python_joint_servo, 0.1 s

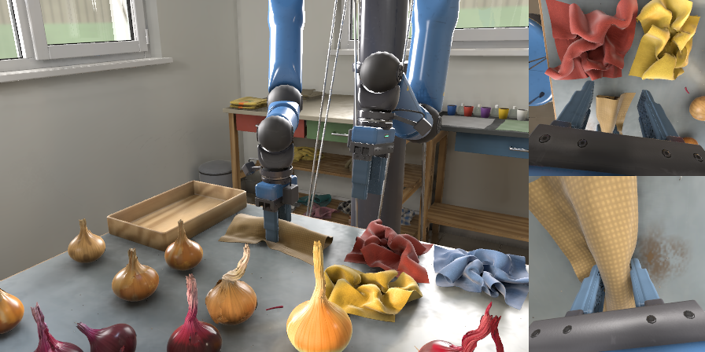R joints -31 23 71 0 -94 -61, 507 40 16, 0 0 -100, -100 -3 0, 36. L joints 3 6 118 1 -114 -93, 478 236 143, 18 0 -98, 98 0 18, 60. Torso joints 656. Base. Camera 1262 589 452, -75 -58 -31, -60 80 -3
right.servo_j([-0.539, 0.409, 1.239, 0.002, -1.647, -1.059])
right.gripper.move(0.036)
left.servo_j([0.056, 0.111, 2.063, 0.011, -1.997, -1.619])
left.gripper.move(0.060)
torso.move(0.656)
base.move(0.000, 0.000, 0.000)

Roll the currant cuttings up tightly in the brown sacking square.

right.servo_j([-0.541, 0.405, 1.245, 0.002, -1.649, -1.058])
right.gripper.move(0.033)
